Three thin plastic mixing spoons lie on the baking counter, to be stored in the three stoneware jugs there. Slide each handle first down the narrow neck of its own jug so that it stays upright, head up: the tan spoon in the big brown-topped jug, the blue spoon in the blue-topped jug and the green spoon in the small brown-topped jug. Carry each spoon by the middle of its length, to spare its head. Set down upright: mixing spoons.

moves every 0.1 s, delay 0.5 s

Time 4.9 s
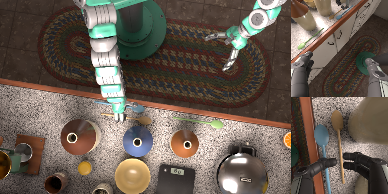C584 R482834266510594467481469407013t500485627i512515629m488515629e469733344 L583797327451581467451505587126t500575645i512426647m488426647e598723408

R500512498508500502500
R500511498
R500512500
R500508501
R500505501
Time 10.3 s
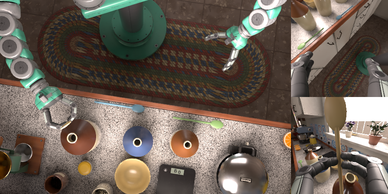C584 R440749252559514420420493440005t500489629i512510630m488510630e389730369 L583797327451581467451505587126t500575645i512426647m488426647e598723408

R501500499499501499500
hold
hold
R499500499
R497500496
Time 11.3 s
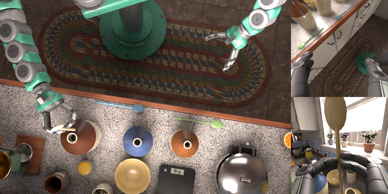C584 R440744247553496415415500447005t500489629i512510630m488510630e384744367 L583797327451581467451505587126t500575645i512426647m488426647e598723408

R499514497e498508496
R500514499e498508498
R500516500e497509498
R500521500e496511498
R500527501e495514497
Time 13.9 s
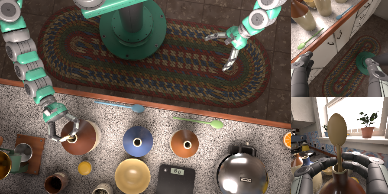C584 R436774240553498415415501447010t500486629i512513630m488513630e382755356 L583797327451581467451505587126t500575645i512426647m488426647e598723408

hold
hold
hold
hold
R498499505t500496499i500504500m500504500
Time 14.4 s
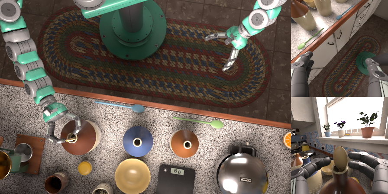C584 R436774240553498415415501447039t500471630i512527630m488527630e382755356 L583797327451581467451505587126t500575645i512426647m488426647e598723408

R497498510e496494508
R499498516501498504500t500497500e498484512
R502501521502497509500e501476515
R508506525504496513500e507471517
R517511528505495516500e514468516
R525517529506494517500
R530522528506494518500
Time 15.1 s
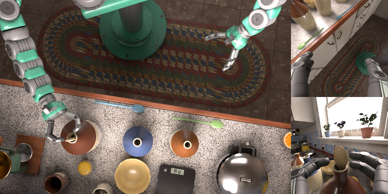C584 R435774242553498415415501447044t500469629i512530631m488530630e381754358 L583797327451581467451505587126t500575645i512426647m488426647e598723408

R534524526506494518500
R537526525506494518500
R537527522506495518500
R539528521506495518500
R540530520507494518500
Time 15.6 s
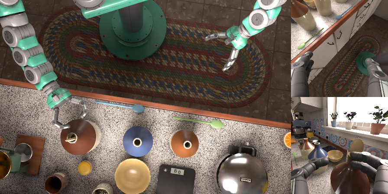C584 R442779256557518420421485440047t500467630i512531631m488532630e386740367 L583797327451581467451505587126t500575645i512426647m488426647e598723408

R540530519507494517500
R540531518506495518500e568482494
R538530516505495518500e576486496
R536530512505495518500e579492497
R534529510506495517500e575499497
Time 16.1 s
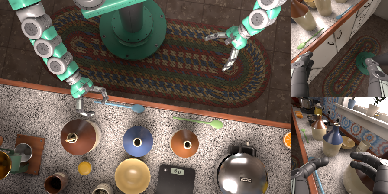C584 R462794269554544428436467431047t500467630i512531631m488532630e403730369 L583797327451581467451505587126t500575645i512426647m488426647e598723408

R531529508506495516500e573505498
R528529506506495516500e571512499
R522524502505495515500e559515499
R516518499503496512500
R509512497502498508500
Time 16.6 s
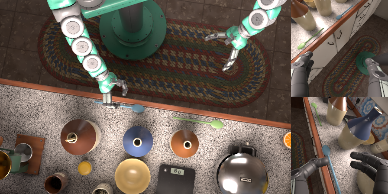C584 R483812279541568439456456422047t500467630i512531631m488532630e440722366 L583797327451581467451505587126t500575645i512426647m488426647e598723408

R505508498502499505500
R503504499
hold
hold
hold
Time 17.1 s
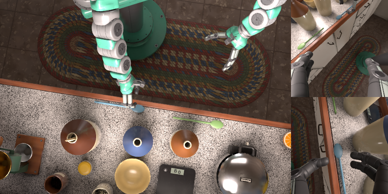C584 R496825281525582449476454414047t500467630i512531631m488532630e474728366 L583797327451581467451505587126t500575645i512426647m488426647e598723408

hold
R496502499501500501500t500504500i500495500m500495500
R493504498503500501500t500509500i500489500m500490500
R488507495506500502500t500510500m500489500
R484509494509500503500t500505500i500495500m500495500
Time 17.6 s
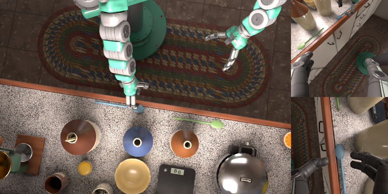C584 R498828281521584451479455413047t500467630i512531631m488532630e480731365 L583797327451581467451505587126t500575645i512426647m488426647e598723408

R480511493512500505500t500502500i500497500m500496500
R478512492514500506500
R479513493515500506500t500501500
R481513493516500506500t500499499
R483513494517500506500t500502498i500497499m500498499
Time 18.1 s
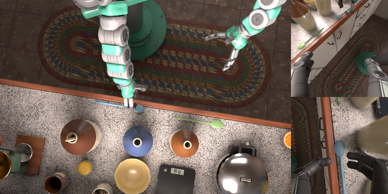C584 R494830279519588456480460411030t500476630i512522631m488523630e480732363 L583797327451581467451505587126t500575645i512426647m488426647e598723408

R487512495516500506500t500500499i500499500m500499500
R491513496513500505500t500503499i500498499m500498499
R495512498510500504500t500501501i500501500m500501500
R498512499506500502500
R500511499i500501501m500501501
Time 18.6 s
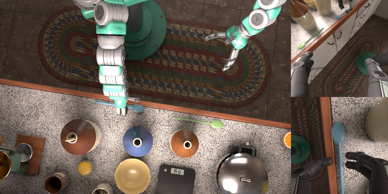C584 R482837276508598482483484403027t500476629i512521631m488520630e478739347 L583797327451581467451505587126t500575645i512426647m488426647e598723408

R500509500
R501507500
hold
hold
Rt500503501i500498500m500498500
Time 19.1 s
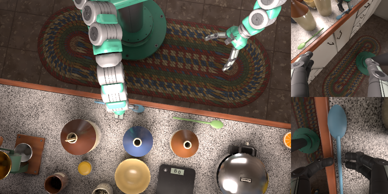C584 R479844275500600500484500401025t500478629i512520630m488520630e472748332 L583797327451581467451505587126t500575645i512426647m488426647e598723408

Rt500505501i500495500m500495500
hold
Ri500495500m500496500
Rt500502501i500496500m500496500
Rt500502501i500496501m500496501
Rt500502501i500496501m500496501
Rt500503501i500496500m500496500
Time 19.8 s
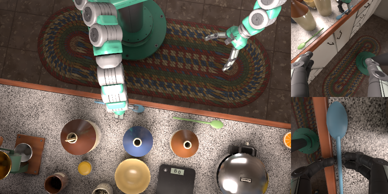C584 R479846275500600500484500401019t500481629i512518630m488518630e472749332 L583797327451581467451505587126t500575645i512426647m488426647e598723408

Rt500503501i500495500m500495500
Rt500503501i500495500m500495500
Rt500499500i500500501m500500501
Rt500501499i500499499m500500499
R500503500t500503498i500498498m500498498
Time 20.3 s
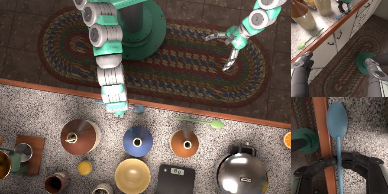C584 R479846275500600500484500401010t500485629i512512631m488512630e472749332 L583797327451581467451505587126t500575645i512426647m488426647e598723408

Rt500504498i500497498
hold
R500499500t500504499m500497499
R500496500i500497499
R500492500i500496499m500496499
R500489500
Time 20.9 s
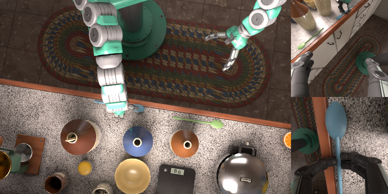C584 R479846275500600500484500401006t500487628i512509630m488509630e472749331 L583797327451581467451505587126t500575645i512426647m488426647e598723408

R500485500499500499500
R500481499498501496500t500505498m500496498
R500476499496503492500
R500472498494504489500
R501468496493505487500
R501464495492505485500
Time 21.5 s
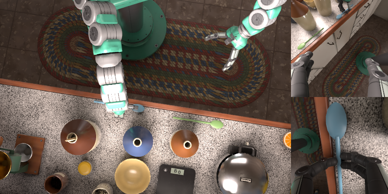C584 R479843275500600500484500401005t500487629i512509630m488509630e472747332 L583797327451581467451505587126t500575645i512426647m488426647e598723408

R502462493492505484500e479476517
R503463492492506484500
R504462491491506484500
R505462491491506484500
R504463490492506485500
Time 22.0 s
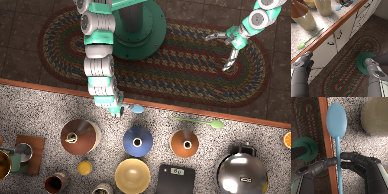C584 R479829274516598491478495403004t500488629i512509631m488509630e466736338 L583797327451581467451505587126t500575645i512426647m488426647e598723408

R506463489492505485500
R506463488491505484500
R507463488491506484500
R508464488491506484500
R509464487491506484500e481496509
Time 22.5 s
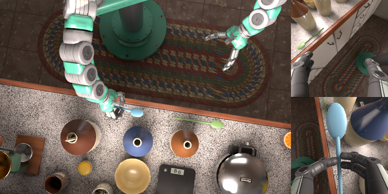C584 R482808269543586472465488407004t500488629i512509631m488509630e453724347 L583797327451581467451505587126t500575645i512426647m488426647e598723408

R509463486491506484500
R510463486491506484500
R511465486491506484500
R512467486491506484500t500505497i500495497
R512468485490506484500
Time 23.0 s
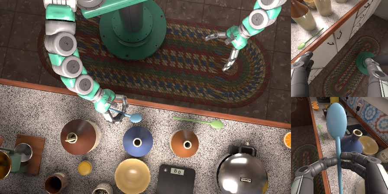C584 R486787262561565455451486414004t500488629i512509631m488509630e440718352 L583797327451581467451505587126t500575645i512426647m488426647e598723408

R513470485490506484500
R514474486491506484500e483523491
R514478486492506485500e488526488
R512483487493505487500e488531487
R511489490494504489500e488535486
